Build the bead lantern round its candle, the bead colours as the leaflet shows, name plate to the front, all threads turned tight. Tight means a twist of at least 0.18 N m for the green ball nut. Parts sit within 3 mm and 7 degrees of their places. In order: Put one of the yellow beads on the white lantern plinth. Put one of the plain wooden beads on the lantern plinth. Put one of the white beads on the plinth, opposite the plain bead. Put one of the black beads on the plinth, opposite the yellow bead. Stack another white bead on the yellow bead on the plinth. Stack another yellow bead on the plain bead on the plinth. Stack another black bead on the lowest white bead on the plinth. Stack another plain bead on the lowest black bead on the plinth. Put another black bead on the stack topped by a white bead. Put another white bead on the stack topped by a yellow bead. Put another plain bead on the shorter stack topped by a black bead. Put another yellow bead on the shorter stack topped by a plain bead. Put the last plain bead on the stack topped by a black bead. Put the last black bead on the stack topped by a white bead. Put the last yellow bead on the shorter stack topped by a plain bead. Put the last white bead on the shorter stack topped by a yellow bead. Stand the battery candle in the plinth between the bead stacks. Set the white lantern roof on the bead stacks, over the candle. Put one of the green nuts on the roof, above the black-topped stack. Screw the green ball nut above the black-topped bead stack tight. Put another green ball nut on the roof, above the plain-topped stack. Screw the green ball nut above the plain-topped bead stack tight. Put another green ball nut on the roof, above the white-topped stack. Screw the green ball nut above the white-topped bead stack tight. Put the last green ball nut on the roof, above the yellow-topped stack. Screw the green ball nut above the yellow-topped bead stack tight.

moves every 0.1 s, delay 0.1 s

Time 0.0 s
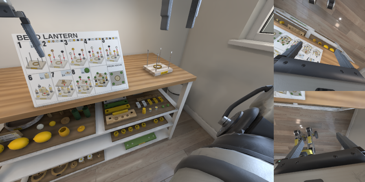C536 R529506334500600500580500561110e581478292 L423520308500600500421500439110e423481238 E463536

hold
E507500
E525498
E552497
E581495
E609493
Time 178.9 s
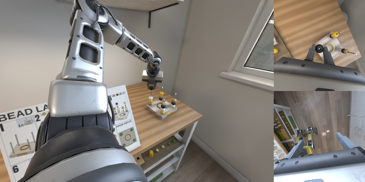C530 R599508181500600500547500412110e549480136 L523577392508591540598500481027e466491336 E562530

hold
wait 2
L500503500
L500506500
L500509500
L500511500
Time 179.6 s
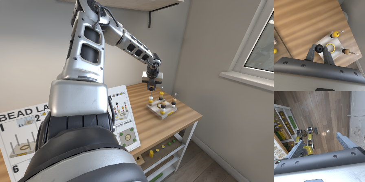C530 R599508181500600500547500412110e549480136 L523579392508591540598500481027e466492336 E562530

L500515499
L499519500
L499518500
L499516500
L499512500
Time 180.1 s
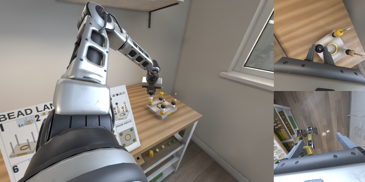C530 R599508181500600500547500412110e549480136 L523588392508591540598500481027e470495339 E562530

L499508500
hold
hold
hold
L499500499500500500513
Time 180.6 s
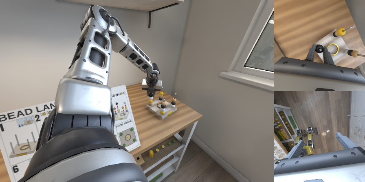C530 R599508181500600500547500412110e549480136 L523590392508591540598500481026e471495339 E562530

hold
L501499500
hold
L500496500
L500490500
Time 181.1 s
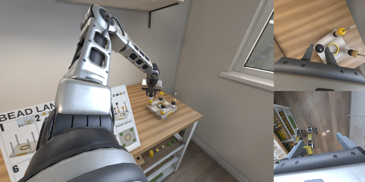C530 R599508181500600500547500412110e549480136 L523590392508591540598500481039e471495339 E562530

L500480500
L499470500500501500500
L496470500500506500503
L492479501500512500500
L487490501500518501500
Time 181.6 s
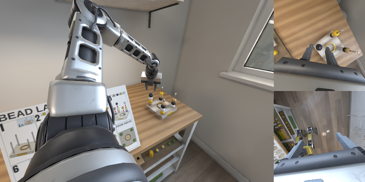C530 R599508181500600500547500412110e549480136 L522577392511591539597500475042e464492336 E562530

L483499501500524500500
L479505500500528500500
L477507499500530500500
L475508498500530501500
L474508497500530501500
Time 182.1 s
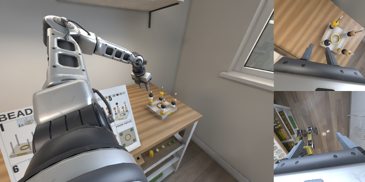C530 R599508181500600500547500412110e549480136 L511578392528591530573500432042e443502335 E562530

L472509496500530500500
L469510496500529500500
L467512496500529500500
L466512495500530500500
L464513494500530501500
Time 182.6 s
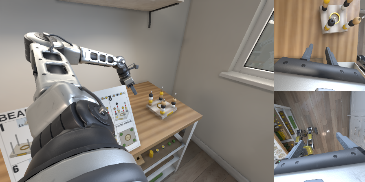C530 R599508181499600500547500412110e549480136 L494583389540591510526499403042e430511330 E562530

L461514493501530501500
L459515492501530500500
L458516492500530500500
L459516492500528501500
L462516492500525501500
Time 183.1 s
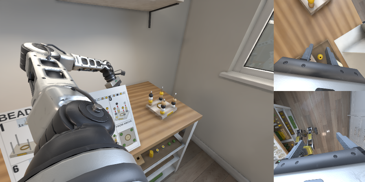C530 R599508181500600500547500412110e549480136 L472591385539591488470500405042e425518329 E562530

L470518494500519500500
L481522496500512500500
L491522498500506501500
L497517499
L499509500
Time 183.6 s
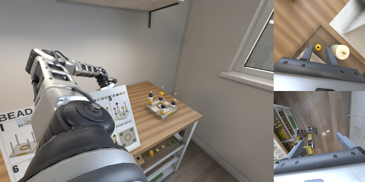C530 R599508181500600500547500412110e549480136 L460602383534591478447500415042e425522331 E562530

L500503500500500500500
hold
hold
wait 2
L500506500
L500513501
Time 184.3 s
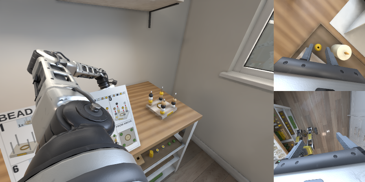C530 R599508181500600500547500412110e549480136 L460605383534591478447500415042e426523332 E562530

L501517501
L501518500
L501513500
L500507500501500500470
L500503500
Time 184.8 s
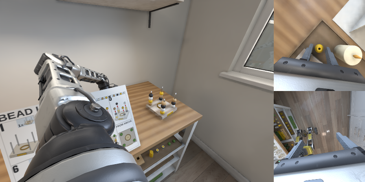C530 R599508181500600500547500412110e549480136 L461612383534591478447500415041e428526334 E562530

hold
hold
L500500500
L500494500
L500485500
L499472500
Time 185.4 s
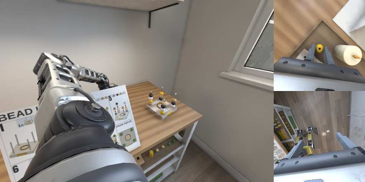C530 R599508181500600500547500412110e549480136 L461610383534591479447500415027e428525333 E562530

L500460500
L504452500499498500500
L509450500499494500500e492488488
L519457501500487500500e493488488
L530466501500479499500
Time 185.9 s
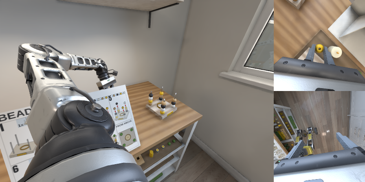C530 R599508181500600500547500412110e549480136 L463587383535592481453500412027e424518328 E562530

L539474501500474499500
L545478502500472500500
L548481502500471500500
L550483502500472499500
L552484502500475499500
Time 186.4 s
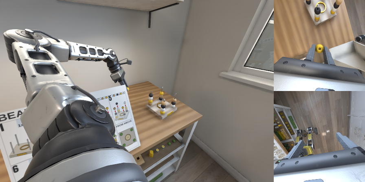C530 R599508181500600499547500412110e549480136 L487573384540592501501500400027e425510325 E562530

L553486502500477499500
L553490501500479499500
L553492501500482499500
L553493502500484500500e535491518
L553494502500486500500e541488516
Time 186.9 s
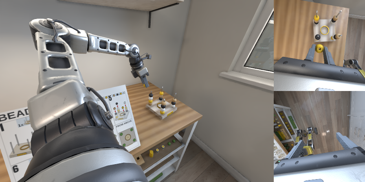C530 R599508181500600499547500412110e549480136 L516567385537591516540500408027e437503332 E562530

L553496502500488499500e546487513
L553498503500490499500e550486510
L553499503500492499500
L553501502500494499500
L547504501
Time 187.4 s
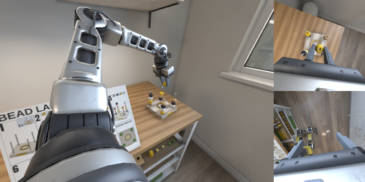C530 R599508181500600500547500412110e549480136 L549566385533592523557500418027e470496339 E562530

L539508501501498500500
L526516502
L514522502
L505520502
L501513501
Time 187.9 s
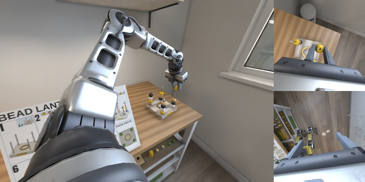C530 R599508181500600500547500412110e549480136 L562574386533592524559500419027e484498340 E562530

hold
L499501500
hold
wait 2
L500503501
L500507501
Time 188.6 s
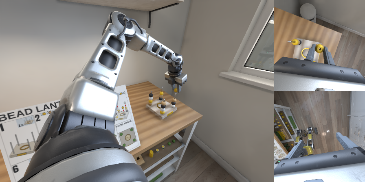C530 R599508181500600500547500412110e549480136 L562577386533591524559500419027e485499341 E562530

L500509500
L500511500
L500515500
L499518500
L499519500
